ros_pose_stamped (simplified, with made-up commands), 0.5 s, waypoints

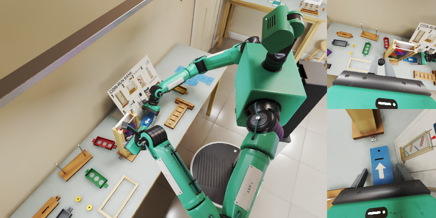R 634 -29 798, 21 56 -80, 93 -36 0, 85. L 604 346 1162, 64 -23 -73, -33 -95 1, 19. Base. Camera 365 753 1936, 12 -61 -78, -98 -19 -1
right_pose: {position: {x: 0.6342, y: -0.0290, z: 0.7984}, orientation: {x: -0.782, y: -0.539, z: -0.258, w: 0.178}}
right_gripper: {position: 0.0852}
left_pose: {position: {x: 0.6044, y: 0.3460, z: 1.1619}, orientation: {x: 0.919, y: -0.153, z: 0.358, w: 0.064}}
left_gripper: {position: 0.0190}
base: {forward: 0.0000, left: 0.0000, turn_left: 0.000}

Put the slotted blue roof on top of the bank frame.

right_pose: {position: {x: 0.6343, y: -0.0285, z: 0.7983}, orientation: {x: -0.782, y: -0.539, z: -0.257, w: 0.177}}
right_gripper: {position: 0.0469}
left_pose: {position: {x: 0.6043, y: 0.3456, z: 1.1620}, orientation: {x: 0.919, y: -0.153, z: 0.358, w: 0.064}}
left_gripper: {position: 0.0000}
